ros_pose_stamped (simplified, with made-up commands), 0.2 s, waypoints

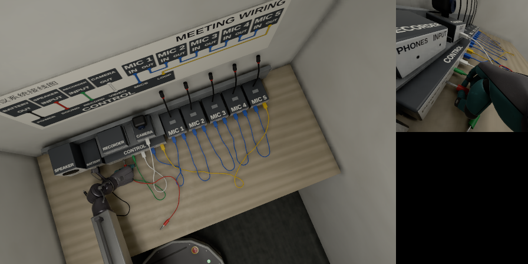R 781 -80 12, 35 -3 -94, -5 -100 2, 0, tips 17 37 104, 19 58 103, 7 32 76, -8 29 71, -16 29 63. Base. Camera 560 -367 1404, 17 -7 -98, -42 -91 0
pose: {position: {x: 0.7815, y: -0.0799, z: 0.0124}, orientation: {x: 0.984, y: -0.024, z: 0.177, w: 0.013}}
gripper: {position: 0.0000}
thumb: {thumb_x: 0.0173, thumb_y: 0.0366, thumb_z: 0.1042}
index: {index_x: 0.0191, index_y: 0.0578, index_z: 0.1029}
middle: {middle_x: 0.0069, middle_y: 0.0320, middle_z: 0.0760}
ring: {ring_x: -0.0078, ring_y: 0.0287, ring_z: 0.0707}
little: {little_x: -0.0163, little_y: 0.0290, little_z: 0.0627}
base: {forward: 0.0000, left: 0.0000, turn_left: 0.000}

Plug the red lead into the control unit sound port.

pose: {position: {x: 0.7843, y: -0.0795, z: 0.0124}, orientation: {x: 0.984, y: -0.024, z: 0.177, w: 0.013}}
thumb: {thumb_x: 0.0209, thumb_y: 0.0564, thumb_z: 0.0908}
index: {index_x: 0.0236, index_y: 0.0401, index_z: 0.0899}
middle: {middle_x: 0.0068, middle_y: 0.0322, middle_z: 0.0765}
ring: {ring_x: -0.0081, ring_y: 0.0287, ring_z: 0.0690}
little: {little_x: -0.0154, little_y: 0.0292, little_z: 0.0642}
base: {forward: 0.0001, left: 0.0000, turn_left: 0.000}
